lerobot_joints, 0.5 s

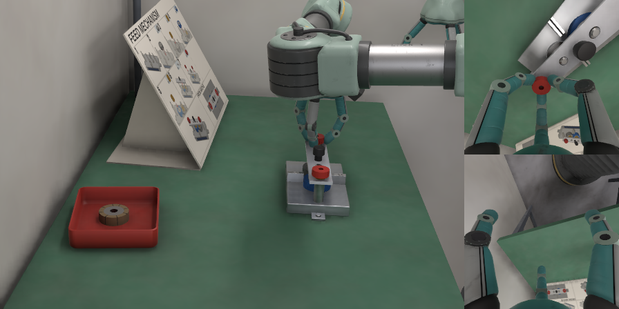R joints 98 33 -88 100 -122 116 118, 501 -145 173, 0 0 -100, 0 100 0, 142, tips 0 -82 147, 71 41 147, -71 41 147. L joints 81 42 -81 102 -134 115 142, 501 214 80, 0 0 -100, -50 86 0, 23, tips 0 19 146, 17 -10 146, -17 -10 145. Torso joints 378. Base. Camera -421 1199 605, 70 -59 -39, -63 -77 3
{"right_j1.pos": 97.5, "right_j2.pos": 32.8, "right_j3.pos": -88.1, "right_j4.pos": 99.5, "right_j5.pos": -121.8, "right_j6.pos": 116.4, "right_j7.pos": 118.3, "right_grip.pos": 100, "right_thumb_x.pos": 0.0, "right_thumb_y.pos": -81.8, "right_thumb_z.pos": 146.7, "right_index_x.pos": 70.7, "right_index_y.pos": 40.8, "right_index_z.pos": 146.7, "right_middle_x.pos": -70.7, "right_middle_y.pos": 40.8, "right_middle_z.pos": 146.7, "left_j1.pos": 81.3, "left_j2.pos": 41.7, "left_j3.pos": -81.5, "left_j4.pos": 102.0, "left_j5.pos": -134.1, "left_j6.pos": 115.2, "left_j7.pos": 141.6, "left_grip.pos": 16, "left_thumb_x.pos": 0.0, "left_thumb_y.pos": 19.2, "left_thumb_z.pos": 145.5, "left_index_x.pos": 17.3, "left_index_y.pos": -9.9, "left_index_z.pos": 145.8, "left_middle_x.pos": -16.8, "left_middle_y.pos": -9.6, "left_middle_z.pos": 145.3, "t1.pos": 377.9, "forward.pos": 0.0, "left.pos": 0.0, "turn_left.pos": 0.0}

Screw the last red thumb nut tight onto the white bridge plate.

{"right_j1.pos": 97.5, "right_j2.pos": 32.8, "right_j3.pos": -88.1, "right_j4.pos": 99.7, "right_j5.pos": -121.9, "right_j6.pos": 116.4, "right_j7.pos": 118.3, "right_grip.pos": 100, "right_thumb_x.pos": 0.0, "right_thumb_y.pos": -81.8, "right_thumb_z.pos": 146.7, "right_index_x.pos": 70.7, "right_index_y.pos": 40.8, "right_index_z.pos": 146.8, "right_middle_x.pos": -70.7, "right_middle_y.pos": 40.8, "right_middle_z.pos": 146.8, "left_j1.pos": 88.6, "left_j2.pos": 42.1, "left_j3.pos": -92.0, "left_j4.pos": 102.2, "left_j5.pos": -125.4, "left_j6.pos": 106.0, "left_j7.pos": 80.0, "left_grip.pos": 6, "left_thumb_x.pos": 0.0, "left_thumb_y.pos": -5.4, "left_thumb_z.pos": 131.5, "left_index_x.pos": -14.2, "left_index_y.pos": 8.1, "left_index_z.pos": 122.8, "left_middle_x.pos": 13.6, "left_middle_y.pos": 7.9, "left_middle_z.pos": 123.4, "t1.pos": 378.0, "forward.pos": 0.0, "left.pos": 0.1, "turn_left.pos": 0.0}
